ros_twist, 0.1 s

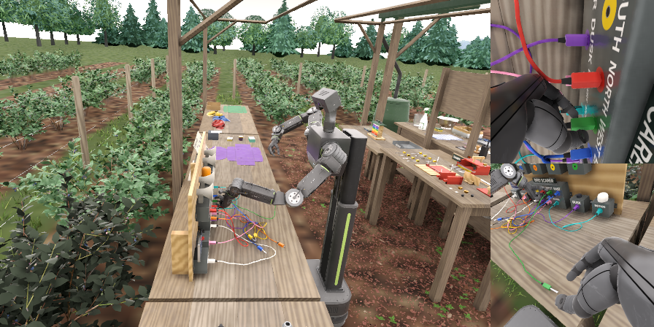R 275 -372 1021, -36 66 -66, 93 33 -17, 11, tips 13 22 104, 13 56 105, 6 36 63, -8 34 56, -18 33 50. L 678 147 911, 66 -70 -25, 19 -17 97, 10, tips 13 -23 104, 13 -55 105, 6 -37 61, -9 -33 54, -18 -32 49. Base. Camera 649 1737 1739, -7 -93 -35, -100 6 5

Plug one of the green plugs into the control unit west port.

right_twist: {linear: {x: 0.000, y: 0.000, z: 0.000}, angular: {x: 0.00, y: 0.00, z: 0.00}}
right_gripper: {position: 0.011}
right_thumb: {thumb_x: 0.000, thumb_y: 0.000, thumb_z: 0.000}
right_index: {index_x: 0.000, index_y: 0.000, index_z: 0.000}
right_middle: {middle_x: 0.000, middle_y: 0.000, middle_z: 0.000}
right_ring: {ring_x: 0.000, ring_y: 0.000, ring_z: 0.000}
right_little: {little_x: 0.000, little_y: 0.000, little_z: 0.000}
left_twist: {linear: {x: 0.000, y: 0.000, z: 0.000}, angular: {x: 0.00, y: 0.00, z: 0.00}}
left_gripper: {position: 0.012}
left_thumb: {thumb_x: -0.003, thumb_y: -0.013, thumb_z: 0.003}
left_index: {index_x: -0.005, index_y: 0.014, index_z: 0.001}
left_middle: {middle_x: 0.000, middle_y: 0.000, middle_z: 0.000}
left_ring: {ring_x: 0.000, ring_y: 0.000, ring_z: 0.000}
left_little: {little_x: 0.000, little_y: 0.000, little_z: 0.000}
cmd_vel: {linear: {x: -0.003, y: 0.000}, angular: {z: 0.01}}
